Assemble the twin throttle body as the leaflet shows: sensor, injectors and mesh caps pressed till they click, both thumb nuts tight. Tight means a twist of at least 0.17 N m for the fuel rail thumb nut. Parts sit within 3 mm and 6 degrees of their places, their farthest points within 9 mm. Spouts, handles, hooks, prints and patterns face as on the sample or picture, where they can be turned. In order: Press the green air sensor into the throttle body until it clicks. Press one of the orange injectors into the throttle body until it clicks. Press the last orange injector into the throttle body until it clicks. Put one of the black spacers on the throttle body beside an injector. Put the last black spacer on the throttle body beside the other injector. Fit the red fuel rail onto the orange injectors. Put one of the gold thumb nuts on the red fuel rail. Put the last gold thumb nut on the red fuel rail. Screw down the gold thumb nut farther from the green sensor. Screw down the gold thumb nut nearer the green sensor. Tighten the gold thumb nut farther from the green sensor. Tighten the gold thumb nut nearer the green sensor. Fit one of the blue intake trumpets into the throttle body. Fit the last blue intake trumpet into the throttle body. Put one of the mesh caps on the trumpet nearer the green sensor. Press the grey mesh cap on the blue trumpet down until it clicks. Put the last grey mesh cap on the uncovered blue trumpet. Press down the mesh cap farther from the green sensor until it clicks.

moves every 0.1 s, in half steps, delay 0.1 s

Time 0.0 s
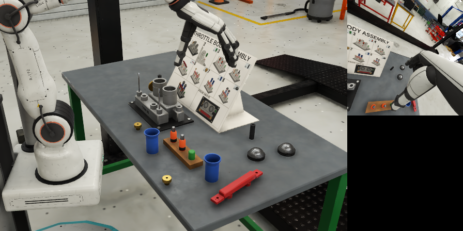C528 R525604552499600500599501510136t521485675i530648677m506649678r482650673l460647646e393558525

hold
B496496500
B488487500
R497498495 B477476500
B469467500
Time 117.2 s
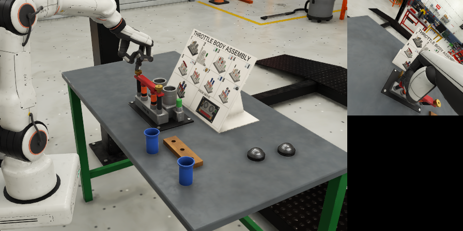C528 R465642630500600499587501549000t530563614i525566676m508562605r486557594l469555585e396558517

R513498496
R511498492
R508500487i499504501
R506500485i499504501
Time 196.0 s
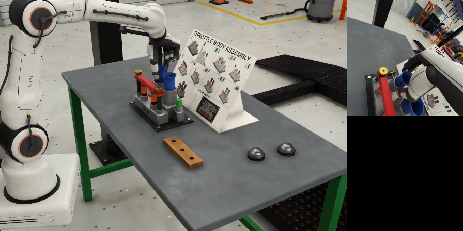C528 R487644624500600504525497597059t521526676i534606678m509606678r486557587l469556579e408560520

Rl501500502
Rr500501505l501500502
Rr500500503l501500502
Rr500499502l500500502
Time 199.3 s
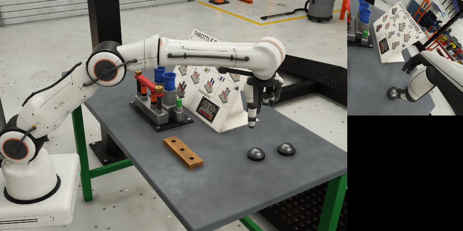C528 R566648538500600504525496597069t521521676i534612678m509612678r486557593l469555584e458587504

R520580477
R507568491
R500548498
R498524500
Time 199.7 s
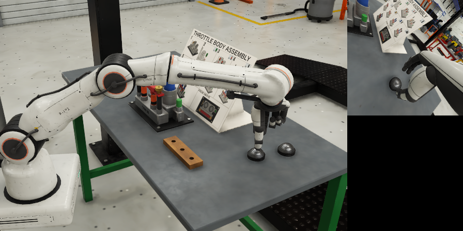C528 R570664534500600504525496597069t521521676i534612678m509612678r486557593l469555584e464595501

hold
hold
hold
hold
hold
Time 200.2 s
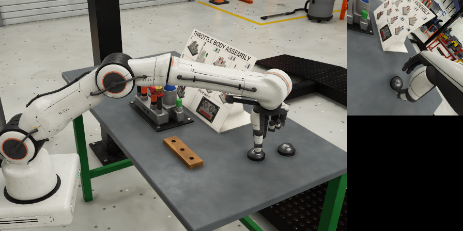C528 R570666534501600504525496597069t521521676i534612678m509612678r486557593l469555584e463595501

hold
R498498502
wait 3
R494508499
R492518499
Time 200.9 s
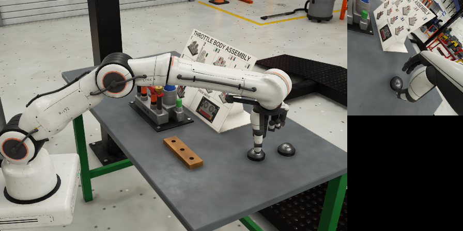C528 R570667534501600504525496597069t521521676i534612678m509612678r486557593l469555584e463594502

R496524499
R498528500
R498530500
R498528500
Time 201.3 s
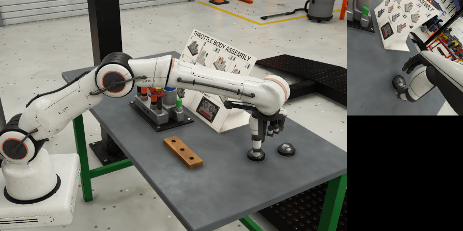C528 R569673534501600504525496597069t521521676i534612678m509612678r486557593l469555584e464595502

R498522500
R498514500
hold
hold
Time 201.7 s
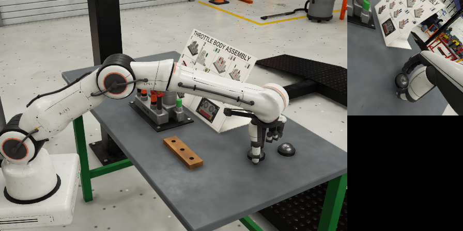C528 R569677534501600504525496597069t521521676i534612678m509612678r486557593l469555584e464595502

R498500500
Rt500506500i500495500m500495500
hold
Ri500495500m500495500
Rt500504500i500495500m500495500
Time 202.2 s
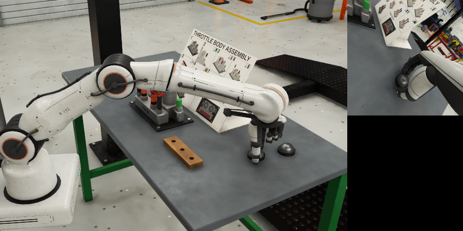C528 R569677534501600503525496597060t521526676i534607678m509607678r486557593l469555584e464595502

Ri500495500m500495500
Rt500503500i500495500m500495500
Rt500504500i500495500m500495500
Rt500499500i500494500m499500500
Rt501502500i500499500m500499500
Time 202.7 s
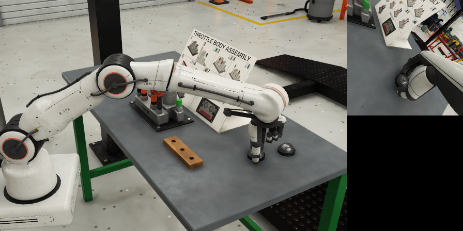C528 R569677534501600503525497597053t521526677i534601678m509602678r486557593l469555584e464595502

Rt501506499i499498499m500498499r500500497l501501498
Rt501508499r500500496l501501496
Rt501508499i500497499m500497499r500500496
Rr500500496l501501496
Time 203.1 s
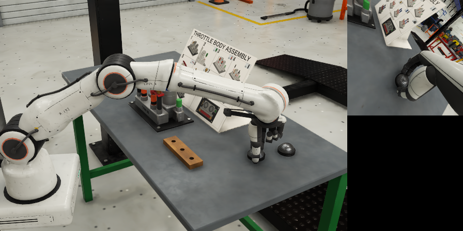C528 R569677534501600503525497597053t521527676i533601678m509602678r486557590l470556581e464595502

Rr500500496l501501497
Rr500500496l500501497
R498490500r499501496l500501497
R498476500
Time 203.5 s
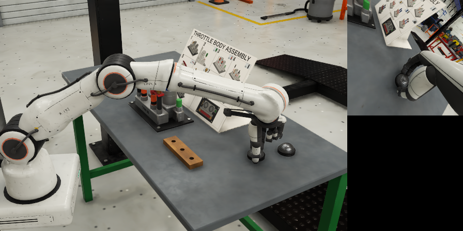C528 R569677534500600503525497597052t521527676i534601678m509601678r486557585l470558577e464595502

R498448500500500498500r499501497l500501497
R496422501
R486406512r500502498
R470410526
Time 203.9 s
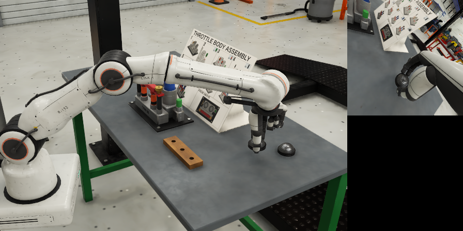C528 R569665534502600504525496597052t521527676i534601678m509601678r486558582l469559574e462593502

R455418542
R445430554
R438444559
R433450564
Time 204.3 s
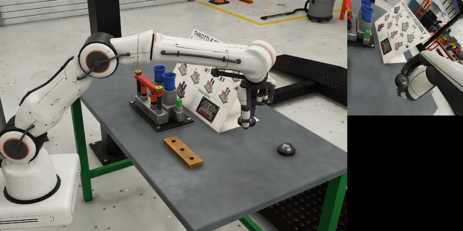C528 R559648544502600504525496597052t521527676i534601678m509601678r486560582l469559574e453582505

R433456566
R431462566
R428464570
R429464568
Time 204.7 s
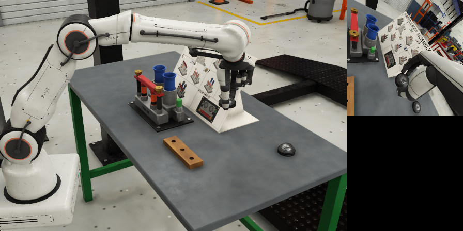C528 R542638561502600503525496597052t521527676i534601678m509601678r486560582l469559574e435569511

R429466568
R428468570
R429470568
R429472568
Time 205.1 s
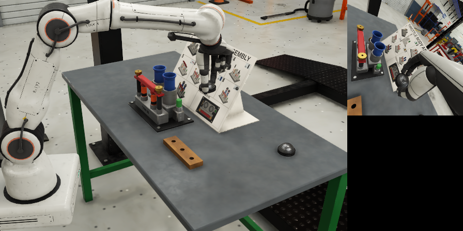C528 R528633575502600503525497597052t521527676i534601678m509601678r486560582l469559574e425564513

R426472569
R429474568
R428476570
R426480569
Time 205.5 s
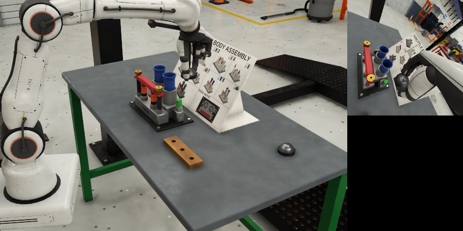C528 R513627591502600503525497597052t521527676i534601678m509601678r486560582l469559574e415560514

R429492566
R436510559
R457524542
R479530519
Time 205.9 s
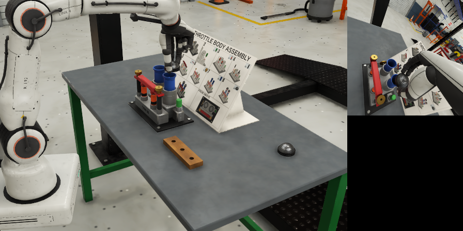C528 R498628606502600502525497597052t521527676i534601678m509601678r486560582l469559574e406559515

R493524503
R501510496
R501500496
hold
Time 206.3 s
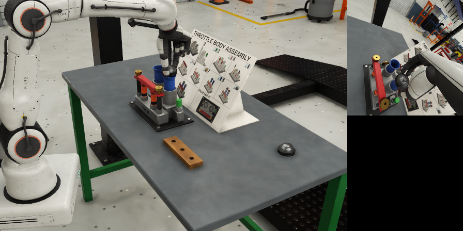C528 R497632606501600503525497597052t521527676i534601678m509601678r486560582l469559574e406559515

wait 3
R499498496
hold
hold
R500498498
hold
hold
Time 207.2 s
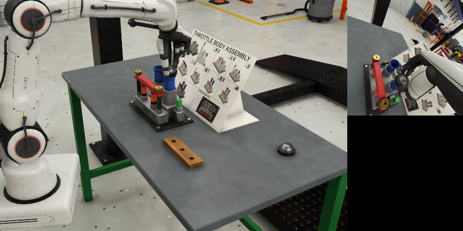C528 R497632606501600503525497597052t521527676i534601678m509601678r486560582l469559574e406559515

R498500498502500498500
R498502498
R500506498
R500508498
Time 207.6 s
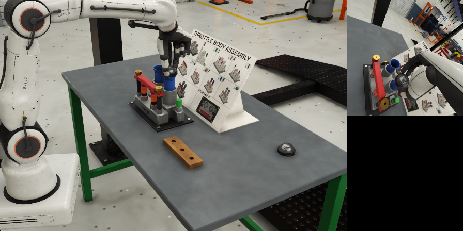C528 R497632606502600504525496597052t521527676i534601678m509601678r486560582l469559574e406558515

R498510498
R498510498
R498512498
R498512498
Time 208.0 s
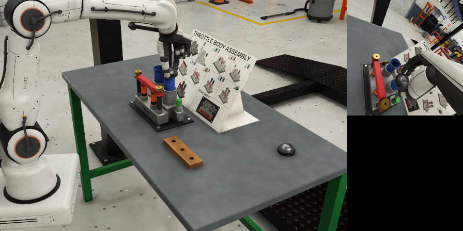C528 R497634606502600504525496597052t521528676i534601678m509602678r486560582l469559574e406559515

R498496498
hold
hold
hold
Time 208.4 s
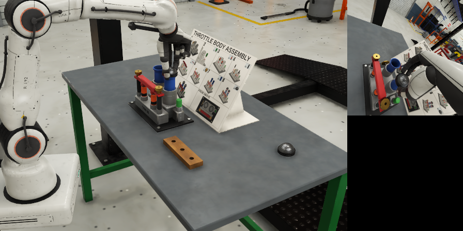C528 R497634606502600504525496597053t521528676i534601678m509602678r486560582l469559574e406559515

hold
hold
R499500496t501515498i498492499m500493498r500500501l501499501
R499504496t502529494i498485497m500486496
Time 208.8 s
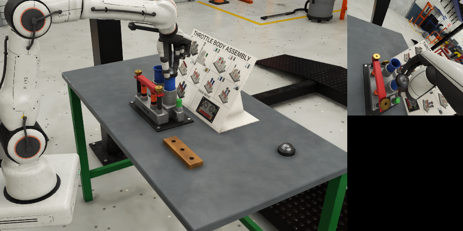C528 R497634606502600504525496597052t521528676i534601678m509602678r486560582l469559574e406559515

R498506498t503542488i497478495m499480494
R500510498t503542488m499480494r499501498l500501499
R500514498t503543487i497478494l500501498
R499516496t504543487r500501497l500501498
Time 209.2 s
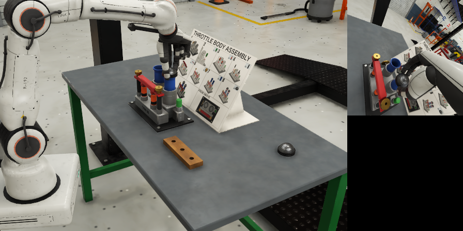C528 R497635606502600505525495597050t521529676i534600678m508600677r486560582l470558575e406558515

R499520496r500501498
R500522498
R500526498
R500530498
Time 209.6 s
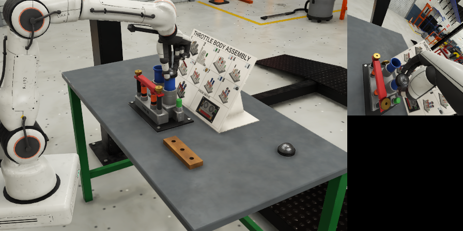C528 R497635606503600505525494597050t521529676i534599678m508600677r486561580l469559573e406558515

R500500500500500500500
R500498498
hold
hold
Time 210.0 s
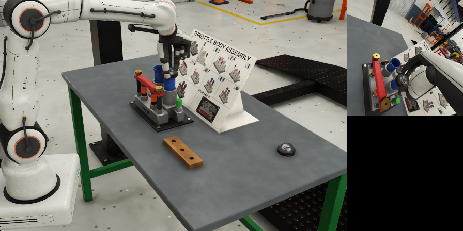C528 R497635606503600505525494597049t521529676i534600678m508600677r486561580l469559573e406559514

hold
hold
R498498498
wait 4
Rt502524495i498488498m500489497
Rt500502500i500499500m500499500
Rt500499500i500501500m500501500
Rt500499500i500501500m500501500
Rt500499500i500502500m500502500
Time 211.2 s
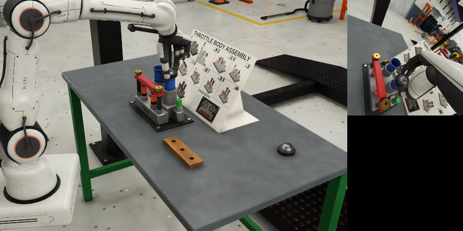C528 R497635606503600505525494597054t521526677i534602678m508602678r486561580l469559573e406558514

Rt500498500i500502500m500502500
Rt500496500i500507500m500507500r500498503l501498503
Rt500497500i499505500m501505500r500499505l500499505
Rt500499500r501499505l501496506
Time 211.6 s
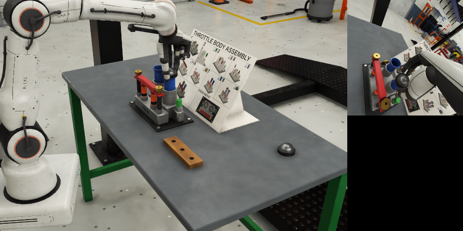C528 R497635606503600505525494597061t521524677i534606678m508606678r486559581l469558574e406558514

Rt501501500r501498509l500498507
Rr500498507l501499506
Rt500501500r499499507
Rt500501500l501500503
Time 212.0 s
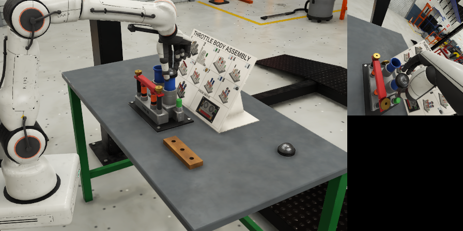C528 R497635606503600505525494597063t521524677i533608678m509608678r486557592l470556583e406558514

hold
hold
R500496498
R498492498
R498490498
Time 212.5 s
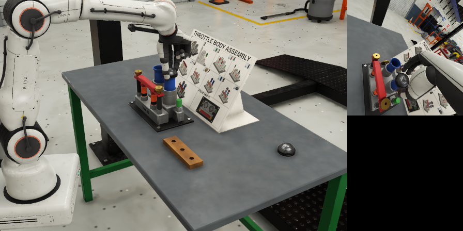C528 R497635606503600505525494597062t521524677i533608678m509608678r486557594l470555585e406558514

R498488498498500500500
R498488498t500501500i500499500m500499500
R498488498t500505500i500494500m500495500
R498488498
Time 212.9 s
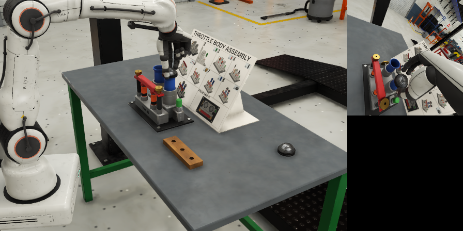C528 R497633606503600504525495597061t521525677i533607678m509607678r486557594l470555585e406558514

R498488498t500508500i500492500m500492500
R498486498t500511500i500489500m500489500
R498486498t500511500i500494500m500489500
R500488498t500504500i500494500m500495500
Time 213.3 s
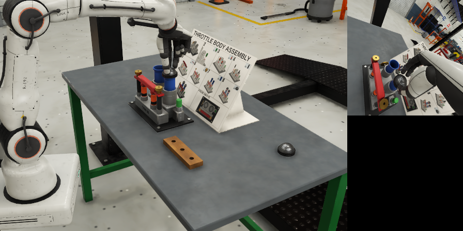C528 R497630606503600504525495597039t522535677i533596678m509596678r486557594l470555585e406558514

R500496498t500504500m500498500
R498506498t500505499i500495499m500497499r500500499l500500499
R498510498t500502500i500499500m500499500r500500501l501500500
R498510498t500501500l501500500
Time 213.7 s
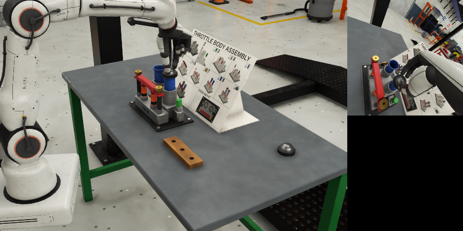C528 R497630606503600504525495597029t521541677i533591678m509591678r486557593l470555584e406558514

R500514498t500501500r500500501l500500501
R500518498
R500522500
R500526500
